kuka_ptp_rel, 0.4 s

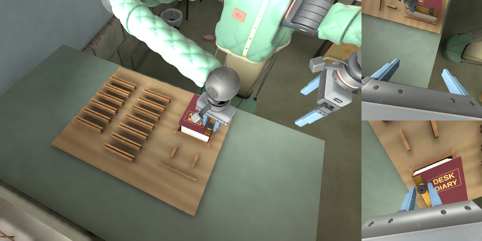R joints 103 14 -95 95 102 -87 -101, 723 149 925, 0 0 -100, 1 -100 0, 31. L joints 129 71 -106 120 -62 90 -30, 605 357 1074, 5 -24 -97, -98 -19 0, 110. Torso joints 493. Base. Camera 1087 260 1530, -45 -29 -85, -57 82 2

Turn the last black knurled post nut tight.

R: PTP_REL {A1 -0.49, A2 0.18, A3 0.78, A4 0.13, A5 -0.41, A6 -0.43, A7 -14.07}
R: GRIP(0.0)
L: PTP_REL {A1 0.08, A2 -0.02, A3 0.06, A4 -0.06, A5 0.09, A6 0.10, A7 0.01}
SET_torso({t1 -1.3})
